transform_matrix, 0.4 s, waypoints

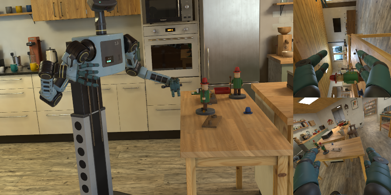R 286 -363 358, 75 64 -19, 56 -76 -33, 112, tips 19 -66 131, 19 66 131, -19 66 131, -19 -66 131. L 324 361 143, 48 -87 0, 6 3 -100, 70, tips 19 43 131, 19 -43 131, -19 -43 131, -19 43 131. Base. Camera 1314 -1584 599, -52 83 -22, 85 52 -7
right matrix: 0.354 0.563 0.747 0.286 -0.139 -0.758 0.637 -0.363 0.925 -0.329 -0.190 0.358; gripper: 0.112; thumb: 0.019 -0.066 0.131; index: 0.019 0.066 0.131; middle: -0.019 0.066 0.131; ring: -0.019 -0.066 0.131
left matrix: -0.872 0.061 0.485 0.324 -0.484 0.028 -0.875 0.361 -0.067 -0.998 0.005 0.143; gripper: 0.070; thumb: 0.019 0.043 0.131; index: 0.019 -0.043 0.131; middle: -0.019 -0.043 0.131; ring: -0.019 0.043 0.131
base: 0.000 0.000 0.000

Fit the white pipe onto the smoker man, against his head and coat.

left matrix: -0.875 0.062 0.481 0.321 -0.480 0.025 -0.877 0.359 -0.066 -0.998 0.008 0.142
